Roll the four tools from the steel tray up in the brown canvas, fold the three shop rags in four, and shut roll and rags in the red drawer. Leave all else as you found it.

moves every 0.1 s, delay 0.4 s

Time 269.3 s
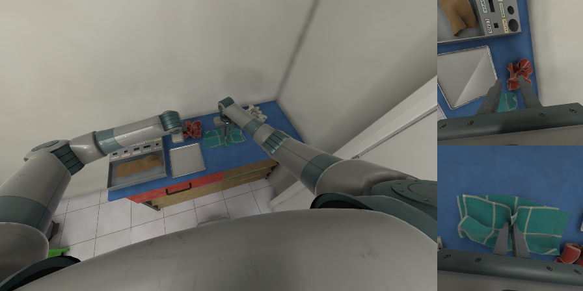C558 R511707395500600500402500480010e558624325 L450668373490588547481452586042e385601298 E488558

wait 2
R501492498501500500500 L499497500502499498500
R502481498503500501500 L498495501503499495500
R502472498505500501500 L497494501505498493500e488499491
R502467499506500501500 L497493501506498492500
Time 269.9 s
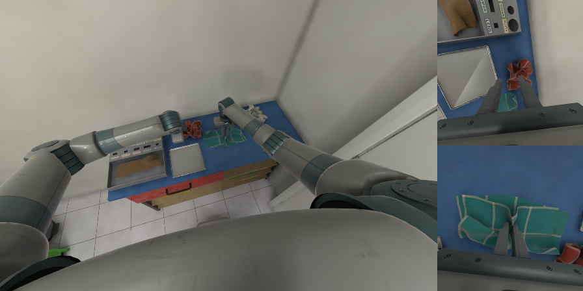C558 R511707394500600500402500480009e558624324 L450668373490588547481452586042e385601298 E488558

R501463499506500501500 L498492501506498492500
R501463499506500501500 L497492501506498492500
R501463499506500502500 L498492502506498492500
R501464500506500502500 L498492502505499492500
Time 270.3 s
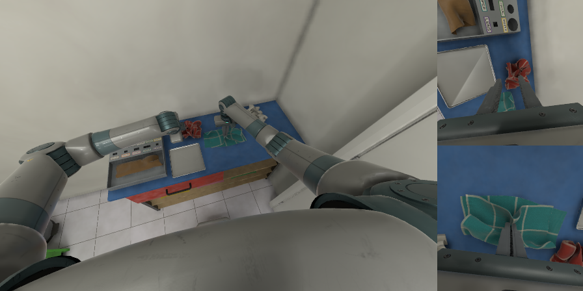C558 R511702394499600504402500480003e561625323 L450667373493587550478450584042e383601296 E488558

R502465500507500502500 L503495502503501488500
R502466499509500502500 L508498503501504485500
R503467498510500502500 L511500503499506482500
R503468498510500502500 L513500504498507481500
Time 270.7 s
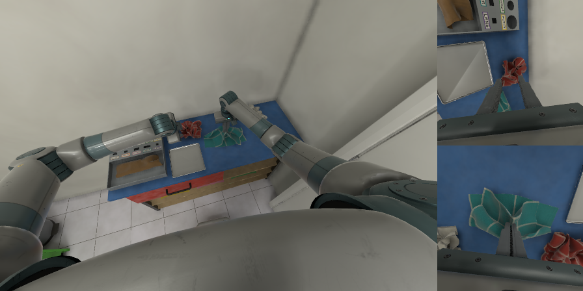C558 R511691394498599510402500480003e567626322 L449665374499584555472447580042e378601292 E488558

R503468498510500502500 L514500503497507481500
R504468499510500502500 L514499503497507480500
R503468499511500503500 L514499503497508480500
R503468498511500503500 L514499503497508480500
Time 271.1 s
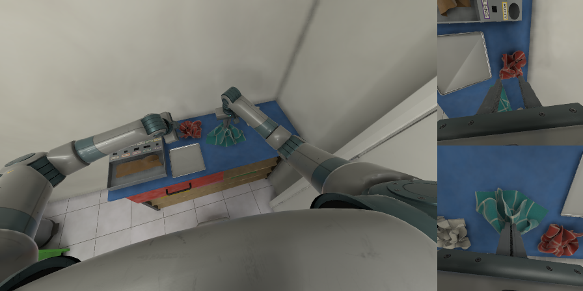C558 R512680394495598520402500480003e573627320 L451665375514582555467451581042e374601288 E488558

R504467498511500503500 L514498503498508480500
R503467498510500502500 L514498503498507480503
R504467499510500502500e514497499 L513498503497507480500
R503467498510500502500e513497499 L513498503497507480500
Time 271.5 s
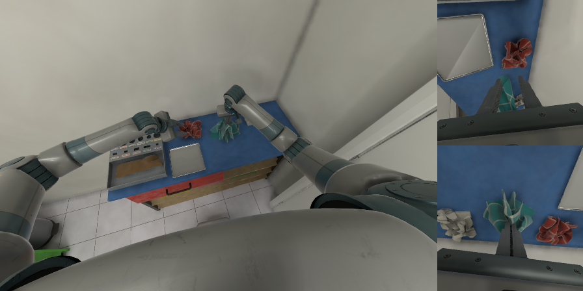C558 R513671394493595531402499480003e578628318 L455665376535579550464462585042e371601284 E488558

R503467498511500502500e513497499 L512497504497507481500
R503467498511500502500 L513497504498507480500
R504467498511500502500 L513496503498507480500
R503467498510500503500 L513497502497507480500
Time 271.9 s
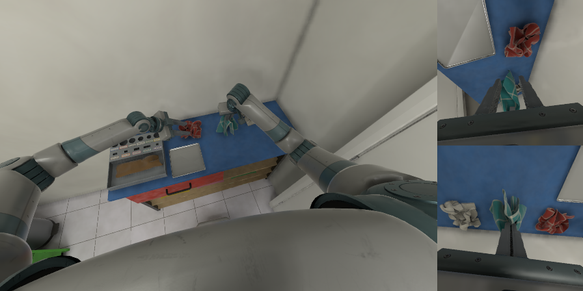C558 R514661394491591541402499480003e583628317 L460665377555571544465472589045e369600283 E488558

R503466498510500503500 L513496502497507480500
R503466498511500503500 L513496502497507480500
R504466499511500502500 L513495502498507480500
R504466499511500502500 L512495502498507480500
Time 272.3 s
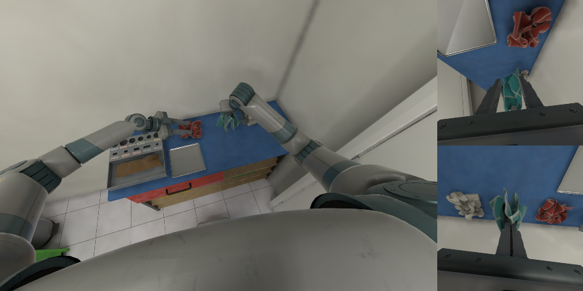C558 R514652394489586550402499479003e587627316 L463665378570561538466481592045e371603283 E488558

R504466498511500502500 L512495502498507480500
R503467498510500503500 L511496502498507481500
R502476498508500502500 L508496501498505486500
hold
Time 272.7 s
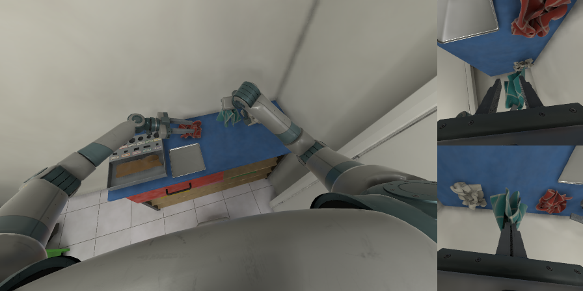C558 R515641393486578560402499479003e590626315 L467664380585544529472492596045e379613282 E488558

hold
R500497498 L501498499
hold
hold
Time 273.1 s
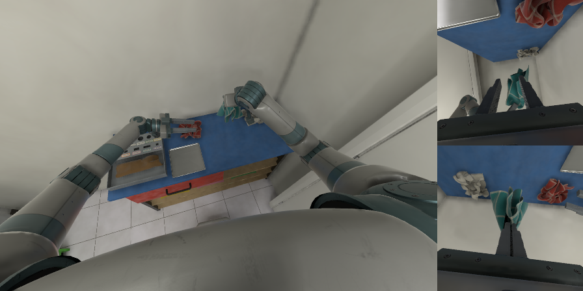C558 R516632393485572568402499479003e592626315 L470663381594528522477500597045e389619285 E488558

hold
hold
R500499499
hold
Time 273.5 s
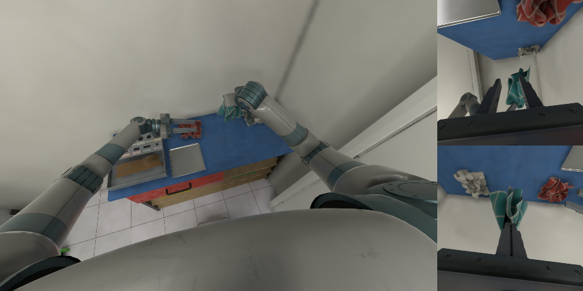C558 R516631393485571569402499479003e593626315 L470663381594526521478500598045e391619286 E488558

hold
hold
hold
hold
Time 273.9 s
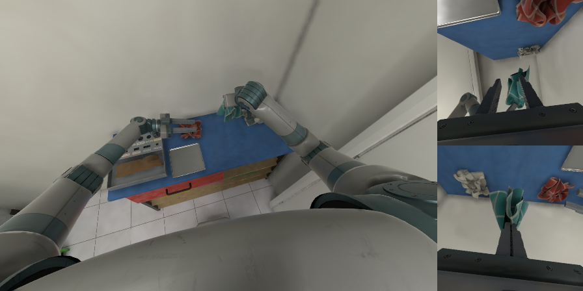C558 R516631393485571569402499479003e593626315 L470663381594526521478500598045e391619286 E488558

hold
hold
hold
hold
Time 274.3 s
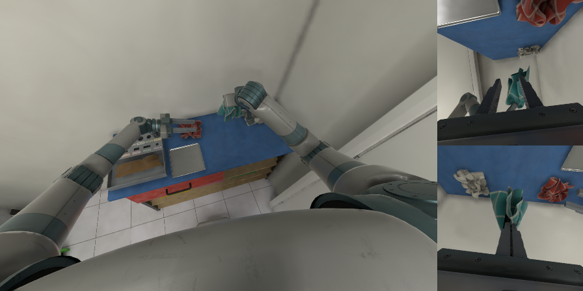C558 R516631393485571569402499479003e593626315 L470663381594526521478500598045e391619286 E488558

hold
hold
hold
R500494499 L506497506501500498500e510497511
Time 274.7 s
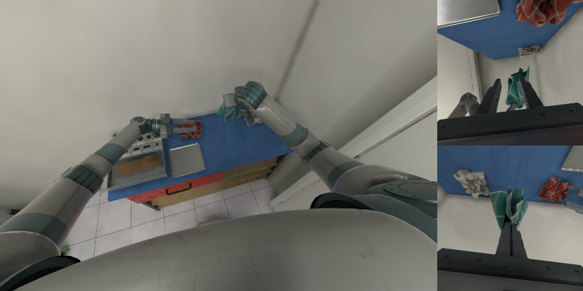C558 R516631393485571569402499479003e593626315 L470663381594526521478500598045e391619286 E488558

R500490499 L511496513501500497500
R500486499 L517494519501500496500
R500485500 L518494522501500496500
R500485500 L519493523501500496500
R500485499 L519493523501500496500
R500484499 L519493523501500496500
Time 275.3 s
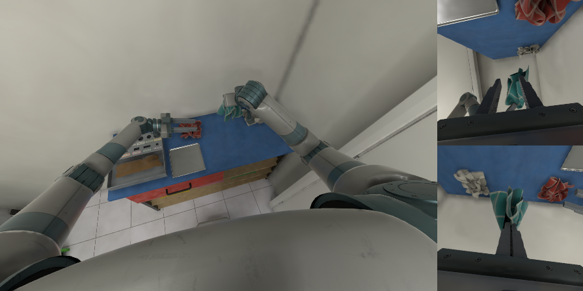C558 R516630393485571569402499479003e593625315 L471662382594525521478500598045e393619288 E488558

R500484499 L519493523501500496500
R500484499 L518493524501500497500
R500485499 L518493523501500497500
R500485499 L515494518501500497500e566460543
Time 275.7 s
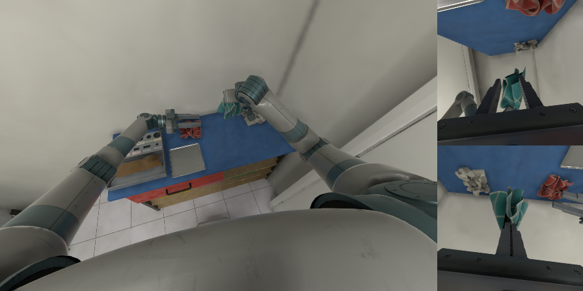C558 R516626393485571569402499479003e591624317 L477661389596520521478500598045e402618295 E488558

R500487499 L511494509e561461538
R500488499 Le543471525
L502496498
hold
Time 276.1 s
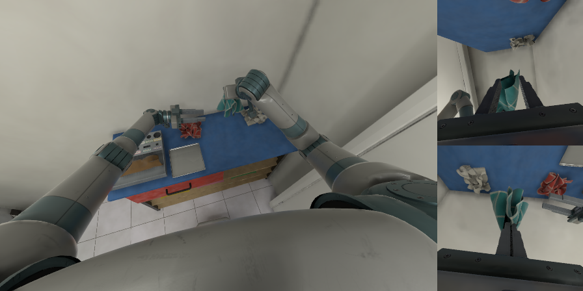C558 R516621393484571569402499479003e590622320 L482659398596516521479500598045e416613305 E488558

hold
L499497496
hold
hold
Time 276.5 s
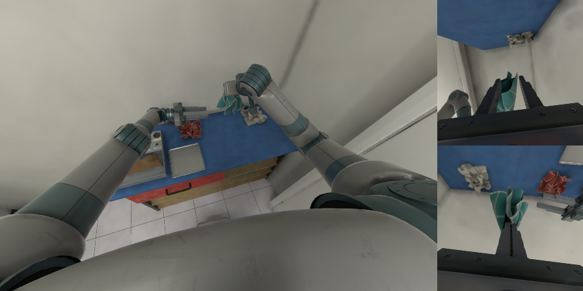C558 R516618393484571569402499479003e589620321 L485658401597514521479500598045e431603315 E488558

hold
hold
hold
R499498498
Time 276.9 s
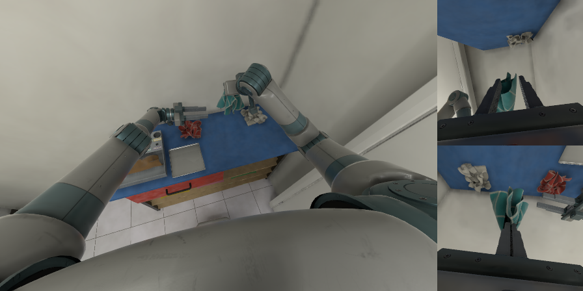C558 R516617393484571569402499479003e589620322 L485658401597514521478500598045e431603315 E488558

R498498498 Le503497501
hold
hold
hold
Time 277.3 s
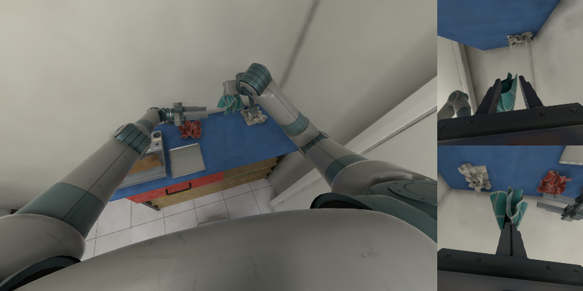C558 R516617393484571569402499479003e589620322 L485659401597514521478500598045e431603315 E488558

hold
hold
hold
hold
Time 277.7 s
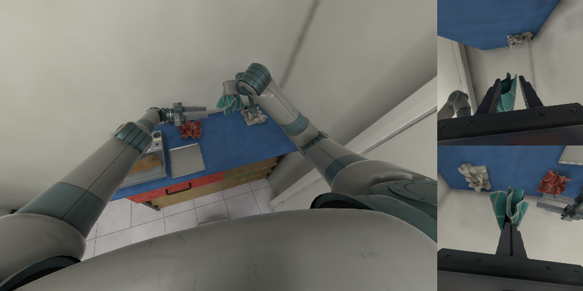C558 R516617393485571569402499479003e589620322 L485658401597514521478500598045e432602315 E488558

hold
hold
hold
hold
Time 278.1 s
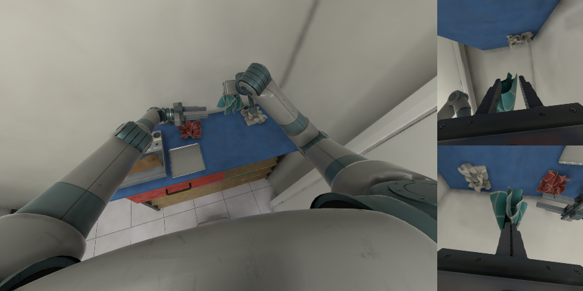C558 R516617393484571569402499479003e589620322 L485658401597514521478500598045e432602315 E488558

hold
hold
hold
hold
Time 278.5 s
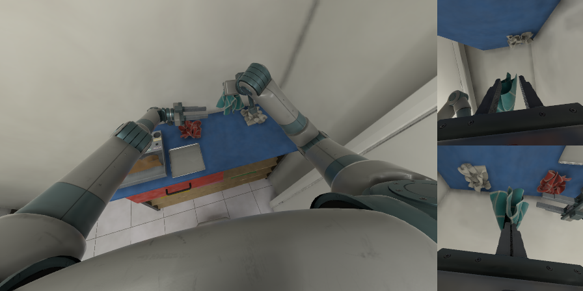C558 R516617393484571569402499479003e589620322 L485658401597514521478500598045e432602315 E488558

R499499496 L501500497500498500500e480517487
R498499493 L503501496500497500500e463532473
R498498490501501500500 L505498492501495500500
R497498488 L505494486501494499500
R496498485 L507491484501492498500
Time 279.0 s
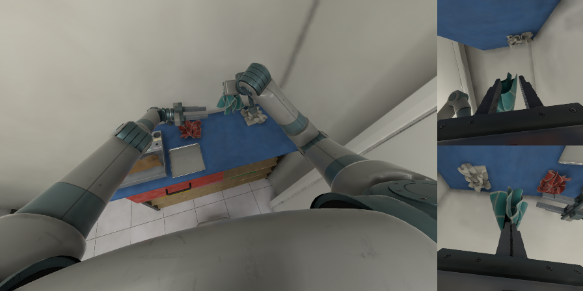C558 R516617393484571569402499479003e589620322 L485658401597514521478500598045e432602315 E488558

R497499484501500500500 L509492483501491498500
R497499483501500501500e501503496 L511493484501490498500
R498499483502500501500 L511494486501490498500
R497498482 L510495486501490498500
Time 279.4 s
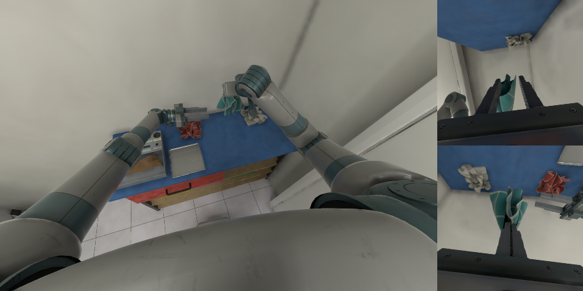C558 R515617391485571569402499480003e589621321 L486659400596515525475500597045e418613305 E488558

R497499482 L510495486501490498500
R496499482501500500500 L509496486501491498500
R497499484501500500500 L509496488501492498500
hold
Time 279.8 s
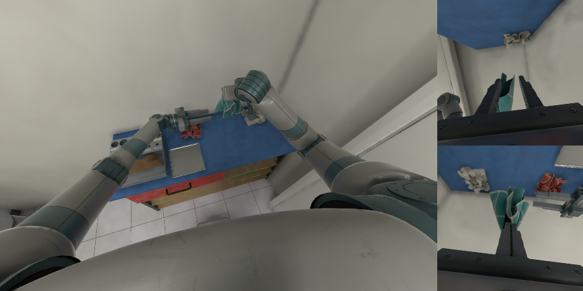C558 R514617386484570570402498480003e589622320 L489658396593513535465499594045e408623293 E488558

L503497495500497499500
R500499497
hold
hold
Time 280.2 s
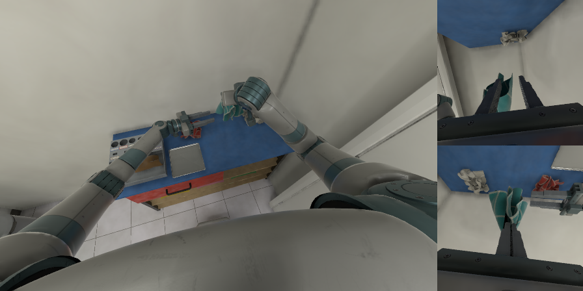C558 R514617381484569571402498480003e588624319 L492657392589511544456499590045e405629284 E488558

hold
hold
hold
hold
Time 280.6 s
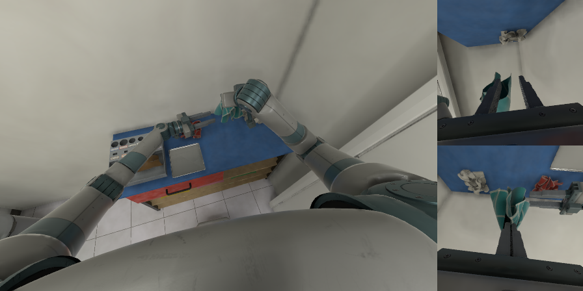C558 R513617380484568571402498480003e588624318 L493656391588511546453500589045e404630282 E488558

hold
hold
hold
hold
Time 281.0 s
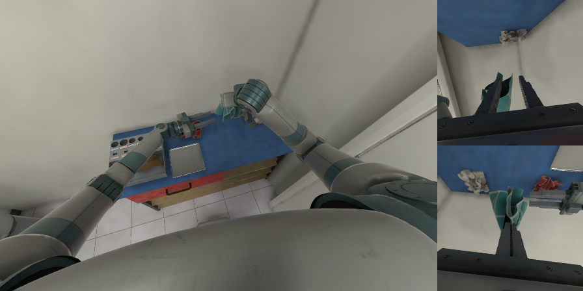C558 R513617380484568571402499480003e588624318 L493656391588510546454500589045e404630282 E488558

hold
hold
L506499502
L513500506
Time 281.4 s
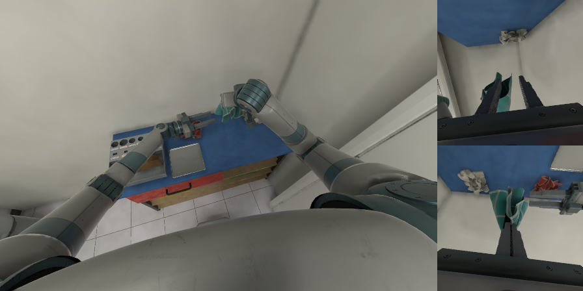C558 R513617380484568571402499480003e588624318 L493656391588510546454500589045e404630282 E488558

L518500509
L520501510500500500497
L521501511500500500497
L521501511
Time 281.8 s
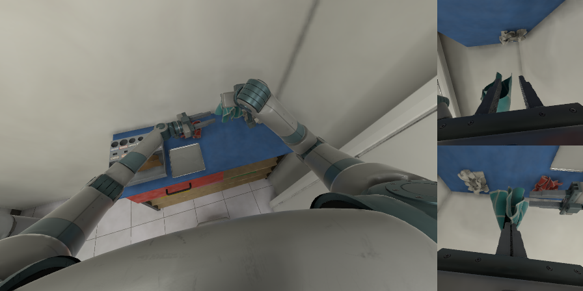C558 R513617380484568571402499480003e588624318 L493656392588510546454500589045e404630282 E488558

L521501511
L519501510
L514500507
L508500503
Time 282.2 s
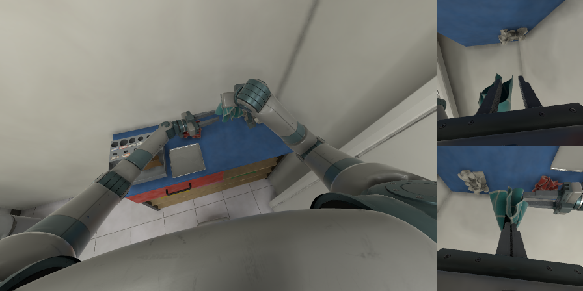C558 R513617380484568571402499480003e588624318 L499657395588510546454500589042e410630286 E488558

hold
L500499499500500500486
hold
hold
